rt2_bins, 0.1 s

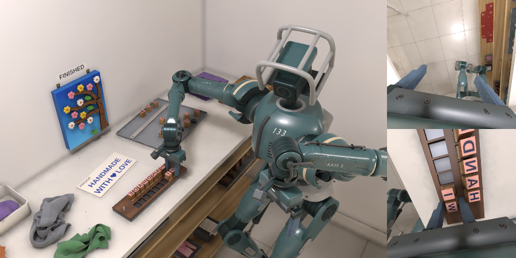R 379 -267 838, 1 0 -100, 42 -91 1, 33. L 369 348 1164, 0 0 -100, 0 -100 0, 110. Base. Camera 866 832 1927, -38 -71 -59, -88 48 -1

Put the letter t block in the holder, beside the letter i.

0 128 128 135 128 128 128 179 128 128 128 128 128 128 0 128 128 128
